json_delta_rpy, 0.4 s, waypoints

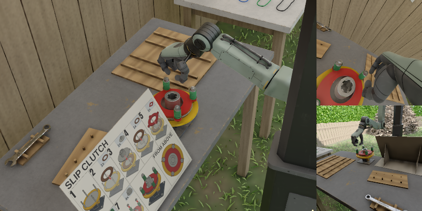R 219 521 170, 3 5 -100, 42 90 6, 13, tips 22 34 129, 23 79 131, 8 52 89, -13 48 80. Base. Camera -866 82 1149, 66 31 -69, 37 -93 -6

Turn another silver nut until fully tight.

{"arm": {"position": {"x": -4.0, "y": -22.3, "z": -3.3}, "rotation": {"roll": 0.1, "pitch": 0.3, "yaw": 26.0}, "thumb": {"thumb_x": -0.8, "thumb_y": -1.2, "thumb_z": 0.3}, "index": {"index_x": 0.0, "index_y": -0.1, "index_z": 0.0}, "middle": {"middle_x": 0.0, "middle_y": 0.4, "middle_z": -0.4}, "ring": {"ring_x": 0.0, "ring_y": 0.0, "ring_z": 0.1}}}
